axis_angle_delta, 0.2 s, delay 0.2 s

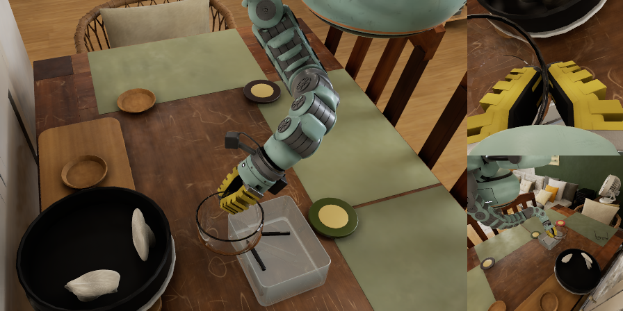R 119 397 174, 51 49 -71, 58 -80 -13, 1. Camera -146 904 871, 32 -63 -71, -89 -45 1

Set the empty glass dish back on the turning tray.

position: 9.4 4.7 0.2; rotation: 0.10 -0.03 0.99 6.3; gripper: 0.0
